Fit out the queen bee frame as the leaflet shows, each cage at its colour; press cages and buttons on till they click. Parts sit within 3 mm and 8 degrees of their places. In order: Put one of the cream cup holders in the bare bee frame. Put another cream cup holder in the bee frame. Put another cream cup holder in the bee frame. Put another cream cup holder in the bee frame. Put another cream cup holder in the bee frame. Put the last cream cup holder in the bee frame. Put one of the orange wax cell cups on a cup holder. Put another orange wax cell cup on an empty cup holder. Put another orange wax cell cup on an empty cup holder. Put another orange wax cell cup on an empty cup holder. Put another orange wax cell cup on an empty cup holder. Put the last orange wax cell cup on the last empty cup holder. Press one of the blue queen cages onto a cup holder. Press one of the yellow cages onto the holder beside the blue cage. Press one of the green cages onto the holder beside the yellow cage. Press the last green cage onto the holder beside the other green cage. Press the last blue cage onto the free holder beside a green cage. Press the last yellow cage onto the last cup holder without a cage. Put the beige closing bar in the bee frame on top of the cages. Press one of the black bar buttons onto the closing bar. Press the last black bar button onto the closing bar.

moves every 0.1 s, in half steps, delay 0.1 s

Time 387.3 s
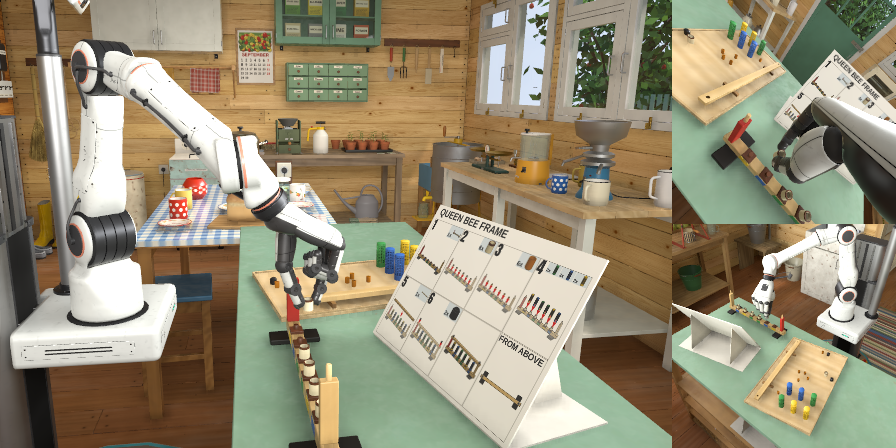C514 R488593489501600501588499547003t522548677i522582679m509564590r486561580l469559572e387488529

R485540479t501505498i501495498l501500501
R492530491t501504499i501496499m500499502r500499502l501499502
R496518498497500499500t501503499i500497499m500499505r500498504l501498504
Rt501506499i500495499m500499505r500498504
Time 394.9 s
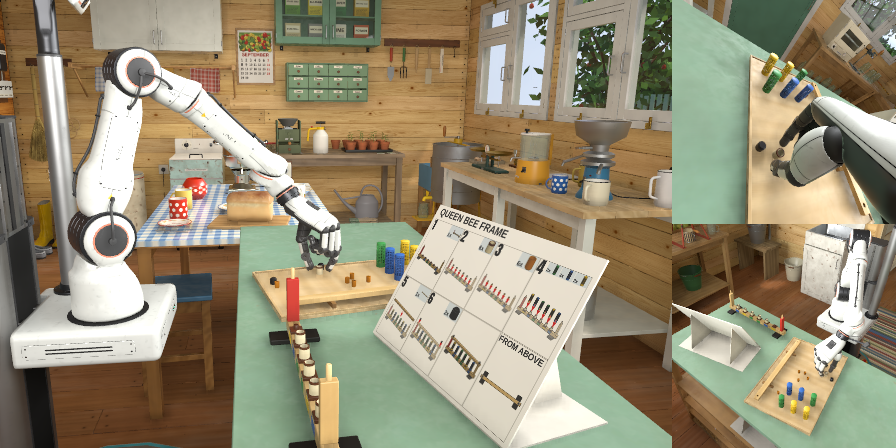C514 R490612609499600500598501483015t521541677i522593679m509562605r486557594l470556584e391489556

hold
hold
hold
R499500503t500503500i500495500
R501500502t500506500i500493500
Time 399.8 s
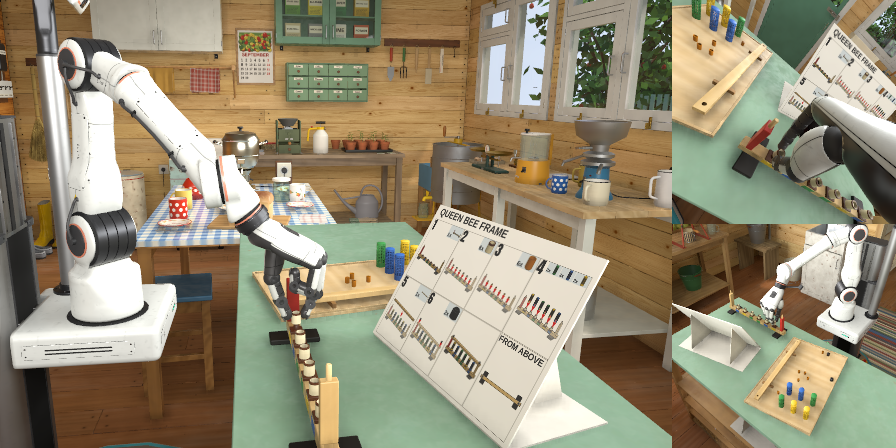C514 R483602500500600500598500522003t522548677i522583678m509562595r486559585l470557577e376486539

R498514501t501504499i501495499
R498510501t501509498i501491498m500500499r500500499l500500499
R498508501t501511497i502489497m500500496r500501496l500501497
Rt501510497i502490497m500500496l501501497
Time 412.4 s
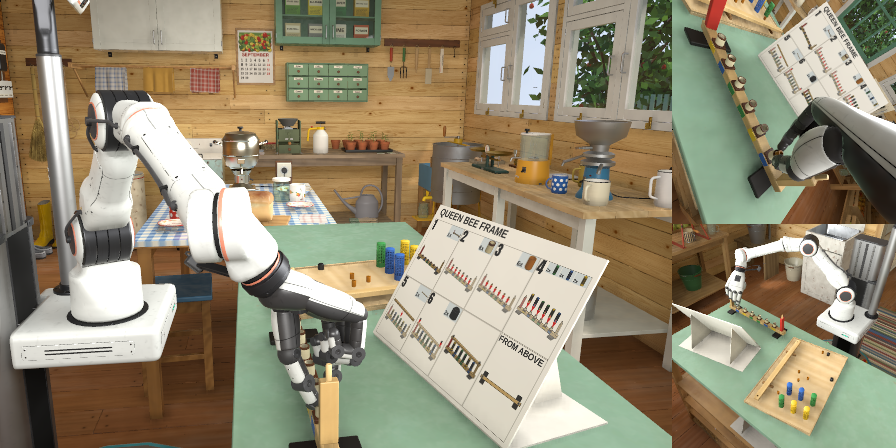C514 R498601427512598487574499567001t522550677i523582678m509563595r486559584l469558576e409511491

R497484507t500494500i499507500m500500503r500499503l500499502
R499474513500498500500m500499507r500497505l500498506
R501472532m500499507r500497505
R505476553501498502500m500499505r500498504l501499505
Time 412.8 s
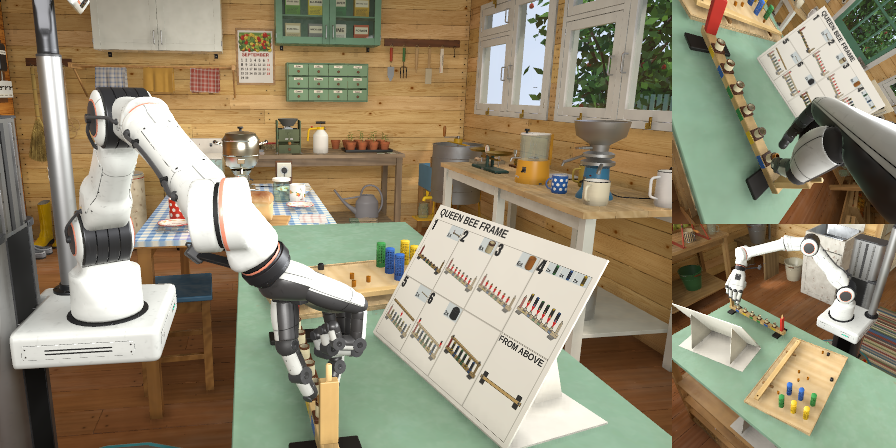C514 R498597430512598488573499568010t521544677i522588678m509562601r486557589l469556581e408508493

R506478578501498502500m500500503r500500503
R507482595502498503500m500500503r500500503l501500502
R509486605504498502500
R510490607504498502500r500501502
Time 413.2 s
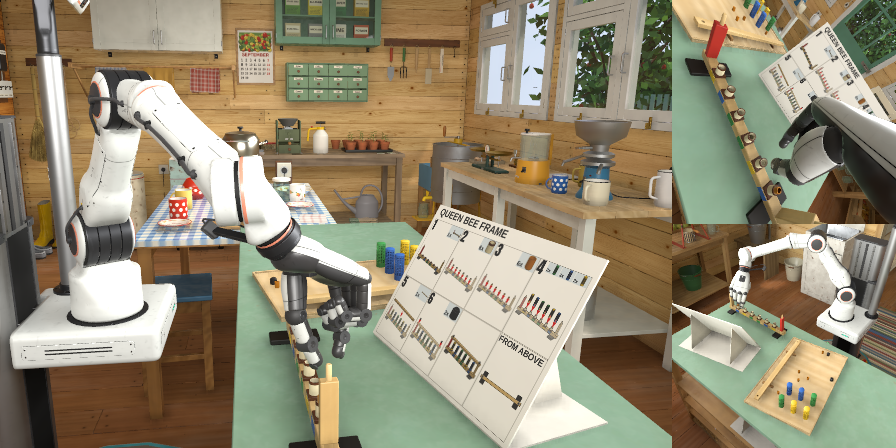C514 R500593450511599489572500569010t522544677i522589678m509561605r486556592l470555584e405500505

R508494608504496502500
R509496610504496502500
R509496610504498502500
R509498610504498502500
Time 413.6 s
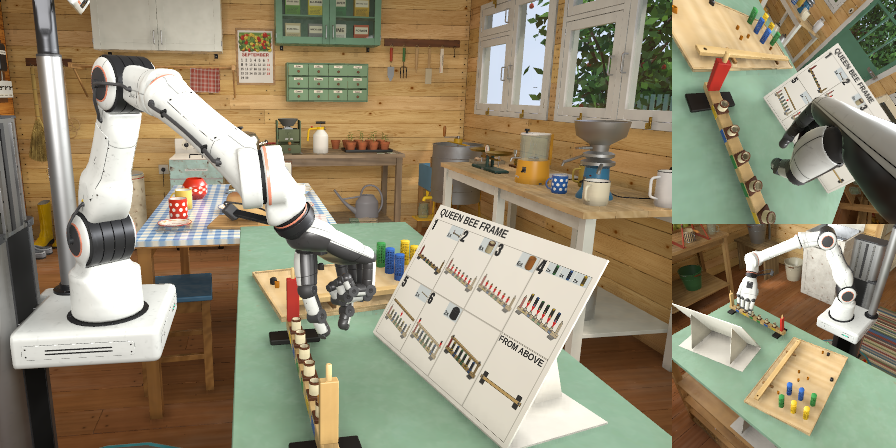C514 R502592473509599490571501570010t522544677i522589678m509561605r486557593l470556584e401494517

R509500610504496502500
R510500611506496501500
R509500610
R509502610503498501500
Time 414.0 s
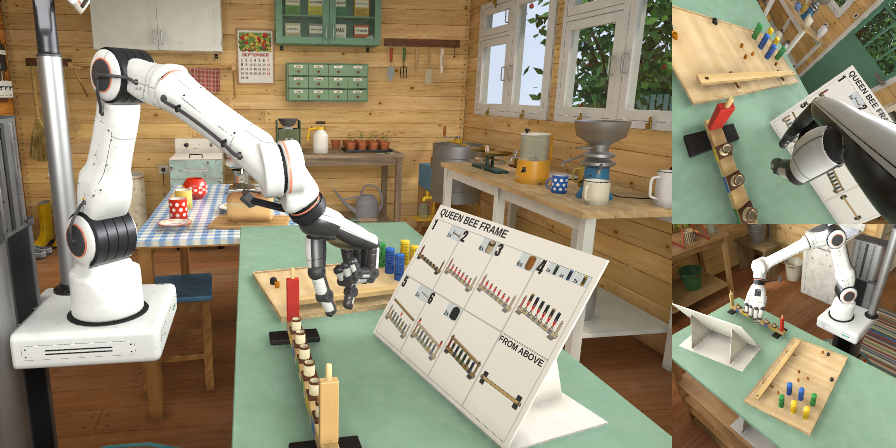C514 R504593497507599493570500572010t522544677i522589678m509561605r486557593l470556584e397491526

R509504610504496502500
R509504610
R508504608504498500500
R508506611506496501500
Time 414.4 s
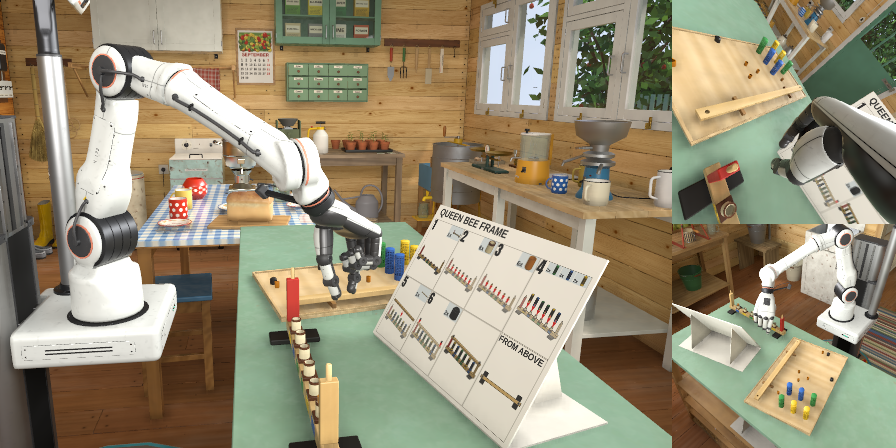C514 R506594521505600494568501573010t522544677i522589678m509561605r486557593l470556584e394489532

R510506607
R510508611504498502500
R509508610504498502500
R510510607504496500500
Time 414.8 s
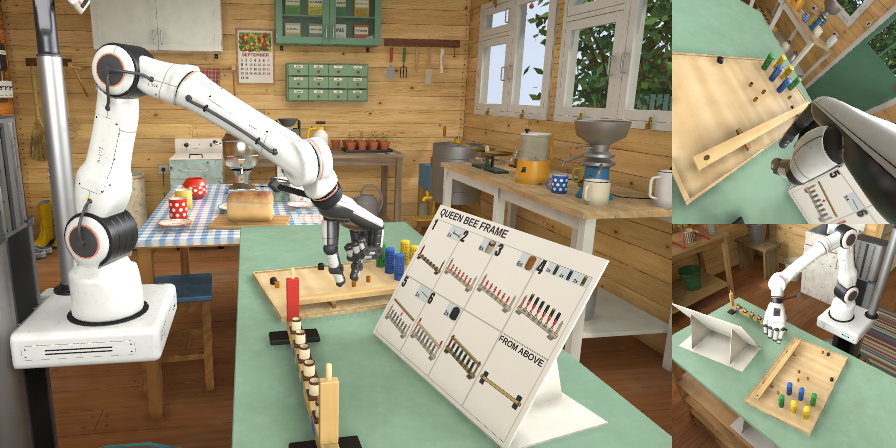C514 R509596544502600496567501574010t522544677i522589678m509561605r486557593l470556584e395489537

R510512607504496500500
R510516607
R511516604504498500500
R509518598504498500500
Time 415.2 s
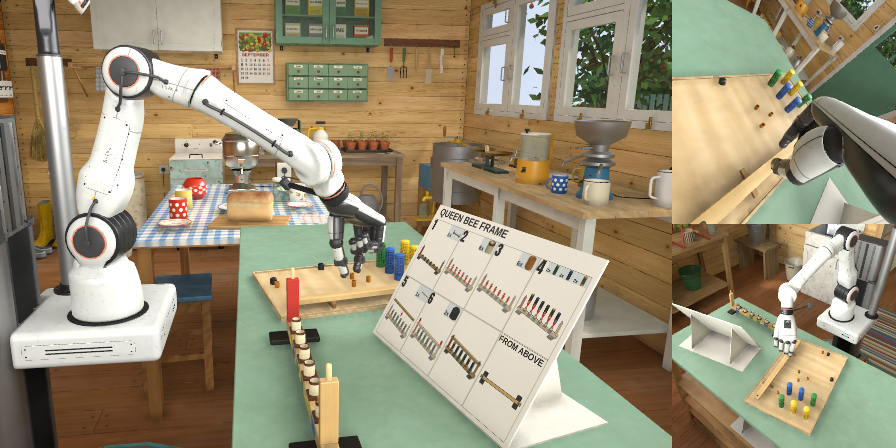C514 R511599568501600498565501576010t522544677i522589678m509561605r486557593l470556584e398490541

R508520585503498501500
R505520565503498501500
R503520543
R501518525503500498500
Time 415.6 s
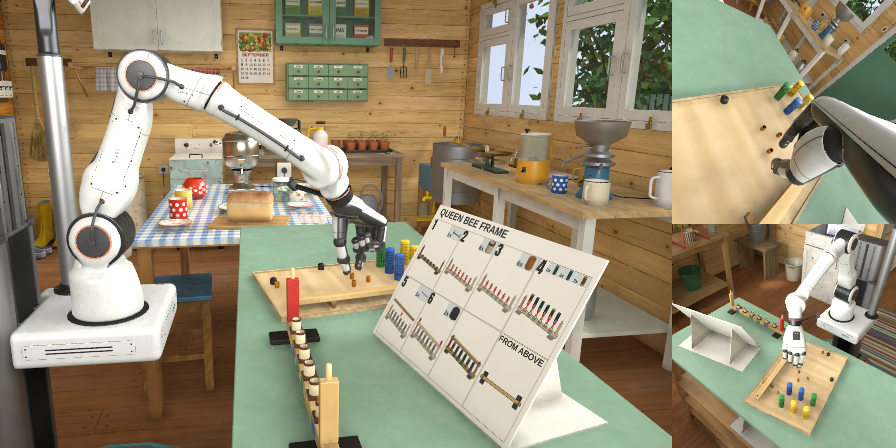C514 R512604582500600498564501577010t522544677i522589678m509561605r486557593l470556584e403491544

R501512509
R499506503
hold
hold
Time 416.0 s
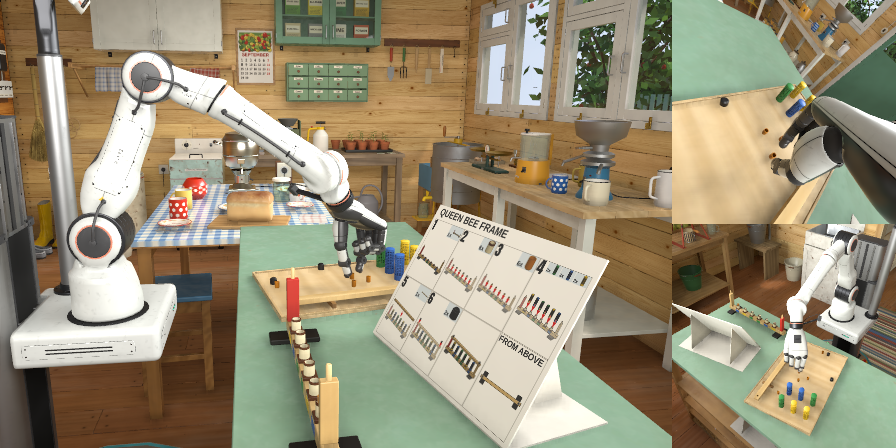C514 R512605583500600500564500576010t522544677i522589678m509561605r486557593l470556584e404492544

hold
hold
R497500499
hold
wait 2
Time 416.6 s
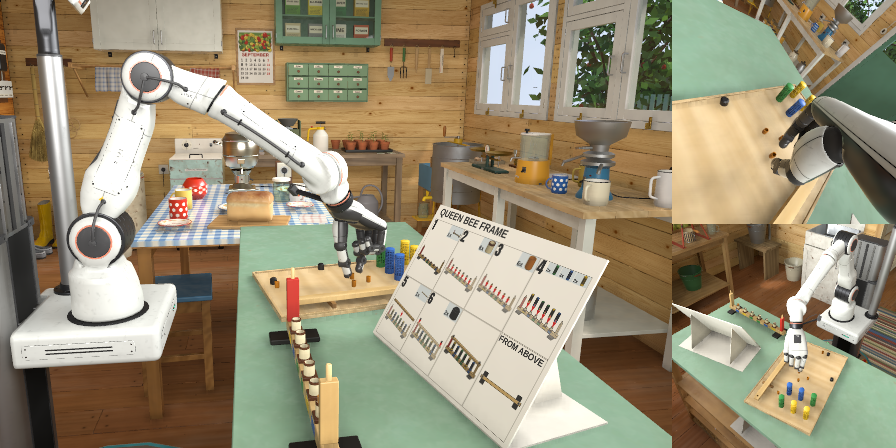C514 R512605583501600500564500577010t522544677i522589678m509561605r486557593l470556584e404491544

R499514506
R500528507501500502500
R499532506
R499526503
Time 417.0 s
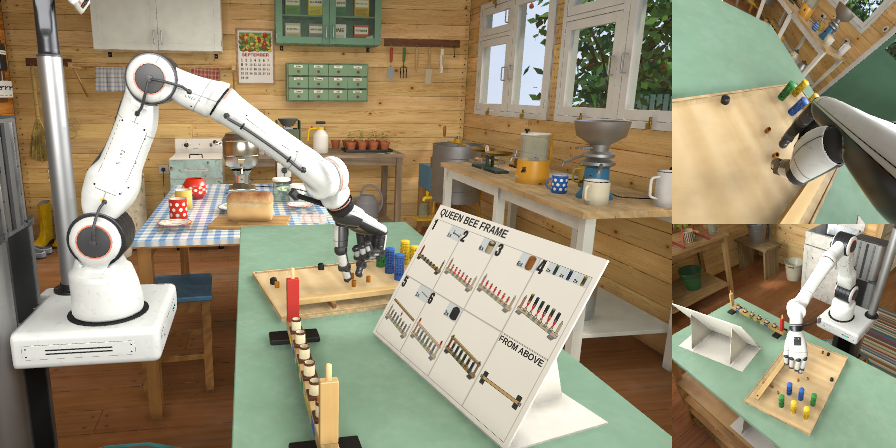C514 R513610584499600500564500577010t522544677i522589678m509561605r486557593l470556584e407493545

R499520503
R498514501
hold
hold
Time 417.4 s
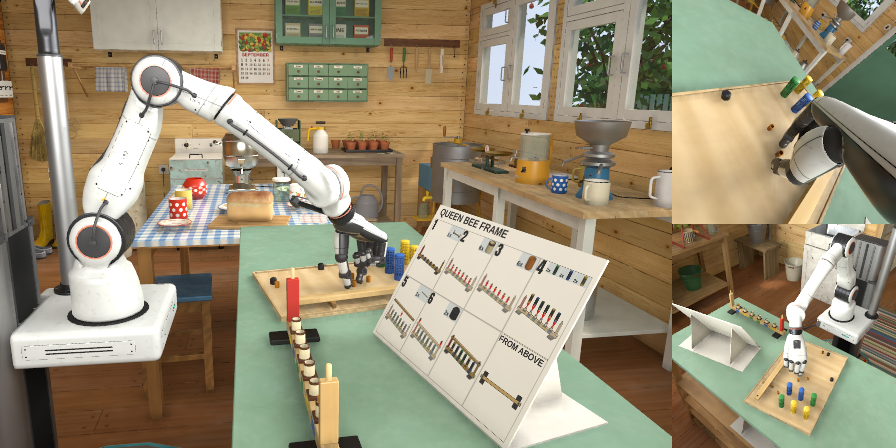C514 R513613584500600500564500577010t522544677i522589678m509561605r486557593l470556584e408493545

hold
Rt500503500i500497500
R498500501t500505500i501494500
Rt500505500
Rt500505500i501494500
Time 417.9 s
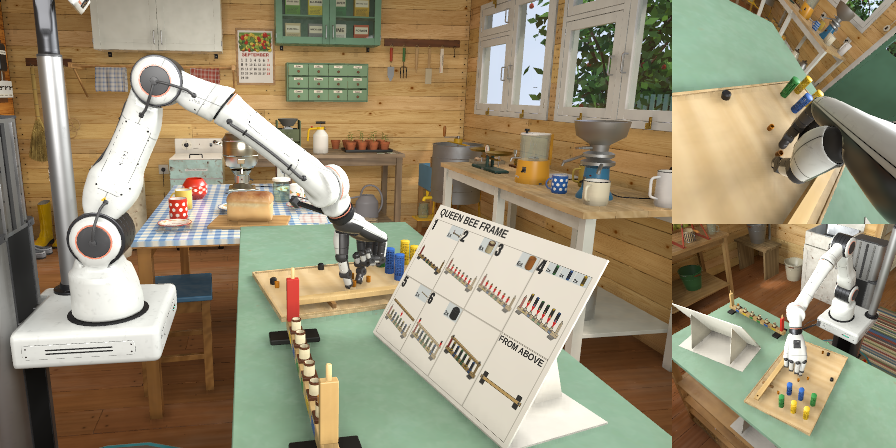C514 R513613584500600500564500577004t522548677i523585678m509561605r486557593l470556584e408493545

Rt499505500i500494500
R497500502t499505500i500494500
Rt500505500i501493500
Rt501503499i501495498
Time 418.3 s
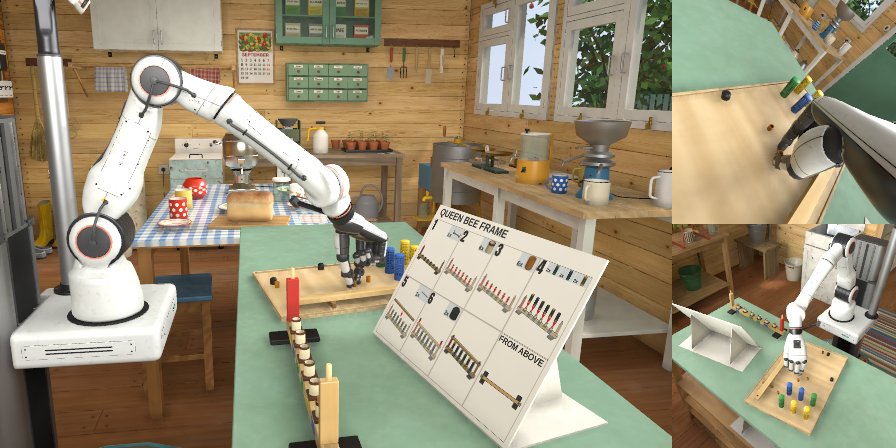C514 R513613584500600500564500576000t521552677i522581680m509561605r486557593l470556584e408493545

R498502501500502500500t501505498i501494497m500500496r500501496l500501497
Rr500500496l501500496
Rm500500495r500500496l501501496
R498498501m500500495r500500496l501501497
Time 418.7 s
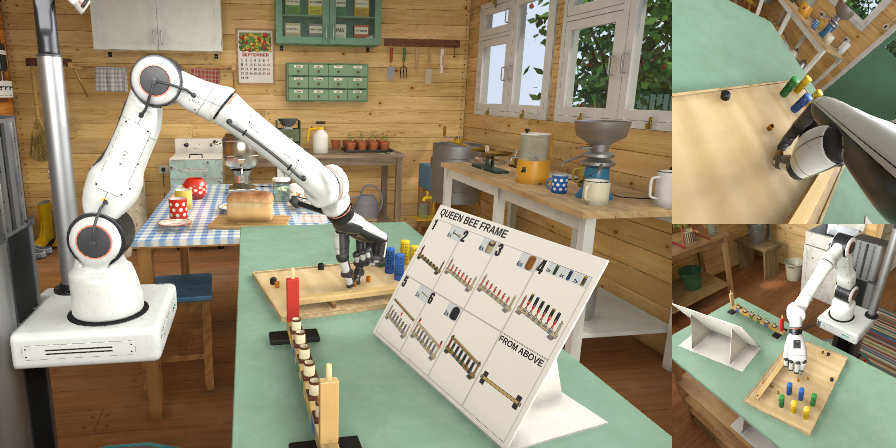C514 R513613584500600501565500576000t521551677i523580678m509562601r486557589l470556581e408493545

R497486499r500500496l500501497
R497472495m500500496r500501496l500501497
R494462475499502498500
R492456453500504500500m500501497r499502498l500500498
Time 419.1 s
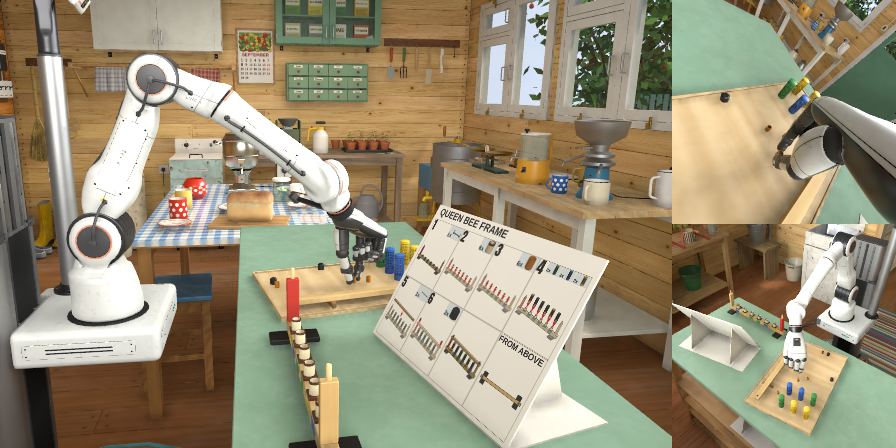C514 R513608582500600500566500576000t521552677i523580678m509562596r486558585l470558577e405492544

R489456426498506501500
R488462409498508501500
R484466399501508502500
R485472396499508503500
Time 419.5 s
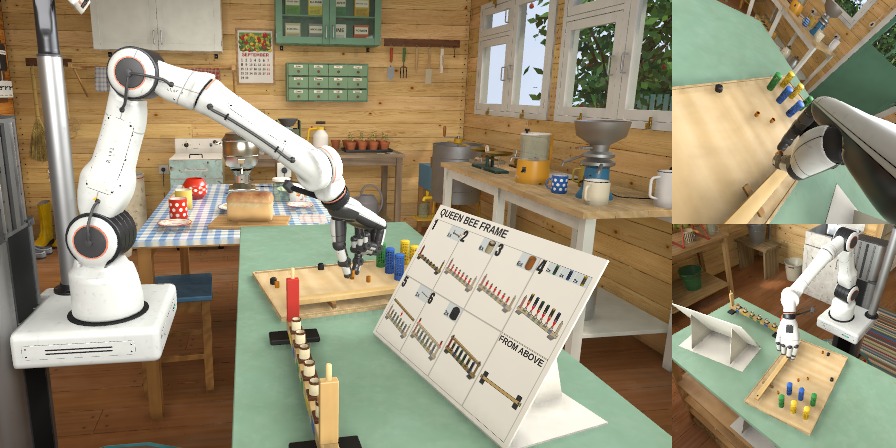C514 R510599563501600501569499572000t521552677i523580678m509563594r485559584l469557576e397489540

R485476394498508501500
R484478395498508501500
R483480393497508502500
R483482393497508502500
